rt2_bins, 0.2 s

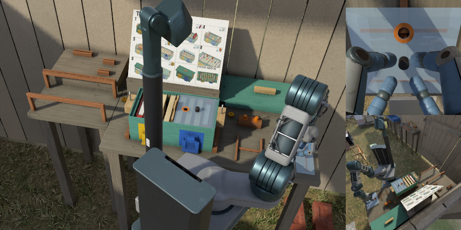R 485 -105 56, 0 0 -100, 97 -26 0, 35, tips 0 -27 158, 27 0 158, 0 27 157, -27 0 158. Base. Camera -606 -364 1223, 54 46 -70, 66 -75 2

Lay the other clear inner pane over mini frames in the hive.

0 128 129 116 128 128 128 202 128 128 128 128 128 128 128 128 128 128 128 128 128 128 128
